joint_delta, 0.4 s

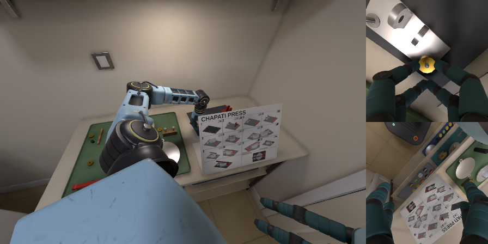R joints 142 45 -105 138 -46 58 144, 263 -25 1157, 1 39 -92, -48 81 34, 112, tips 19 -66 131, 19 66 131, -19 66 131, -19 -66 131. L joints 49 76 -67 86 -98 72 -54, 436 479 854, 0 0 -100, 45 -89 0, 18, tips 20 17 130, 19 -17 130, -19 -4 130, -19 5 130. Torso joints 737. Base. Head 60 46. Camera 94 71 1438, 35 60 -72, 87 -50 0

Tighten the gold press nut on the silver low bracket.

R500500500501500500501500t500500500i500500500m500500500r500500500 L499503500500504500441485t498471485i502540472m500537468r500463468 B500500500
